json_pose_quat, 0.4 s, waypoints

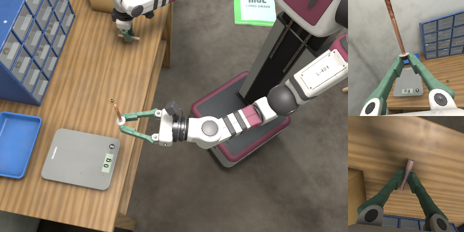R 404 -375 784, 0 0 -100, 71 70 0, 9. L 614 5 1003, 77 -64 0, -64 -77 0, 11. Camera 683 283 1722, -23 -29 -93, -83 56 3
{"right": {"position": [0.404, -0.375, 0.784], "rotation": [0.001, 0.384, 0.923, 0.000], "gripper": 0.009}, "left": {"position": [0.614, 0.005, 1.003], "rotation": [0.241, 0.666, -0.242, 0.663], "gripper": 0.011}}

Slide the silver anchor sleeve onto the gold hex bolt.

{"right": {"position": [0.461, -0.320, 0.867], "rotation": [0.100, 0.230, 0.963, 0.101], "gripper": 0.000}, "left": {"gripper": 0.000}}
